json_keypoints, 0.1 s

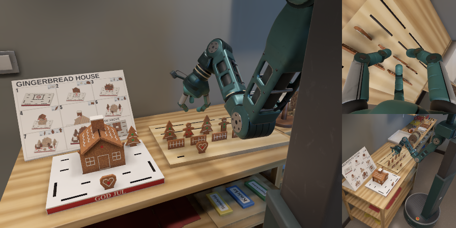R 528 162 152, 52 6 -85, 46 -86 22, 38, tips 0 -28 153, 23 13 153, -23 13 153. Base. Camera -325 243 448, 93 0 -36, -1 -100 -2
{"arm": {"points": [464.7, 155.0, 254.1, 514.2, 187.3, 145.7, 540.8, 137.7, 158.4], "thumb": [0.0, -27.6, 152.5], "index": [23.3, 13.5, 152.5], "middle": [-23.3, 13.4, 152.6]}, "base": [0.0, 0.0, 0.000]}

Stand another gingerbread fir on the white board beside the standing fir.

{"arm": {"points": [492.1, 124.6, 260.0, 522.2, 158.6, 145.2, 534.1, 102.4, 146.1], "thumb": [0.0, -27.4, 153.0], "index": [23.1, 13.6, 152.6], "middle": [-23.3, 13.7, 152.5]}, "base": [-0.1, 0.0, 0.000]}
